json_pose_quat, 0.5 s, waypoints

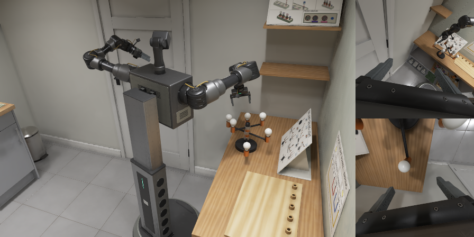R 653 -171 245, 28 -1 -96, -61 77 -18, 110. L 389 508 519, 59 -59 -56, -64 -76 13, 110. Base. Camera -938 -1142 1186, 60 62 -50, 70 -72 -5
{"right": {"position": [0.653, -0.171, 0.245], "rotation": [0.130, -0.332, 0.933, -0.052], "gripper": 0.110}, "left": {"position": [0.389, 0.508, 0.519], "rotation": [0.215, 0.839, -0.273, 0.419], "gripper": 0.110}, "base": [0.000, 0.000, 0.000]}

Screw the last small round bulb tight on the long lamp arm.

{"right": {"position": [0.631, -0.121, 0.267], "rotation": [0.140, -0.718, 0.664, -0.156]}, "left": {"position": [0.388, 0.508, 0.519]}}
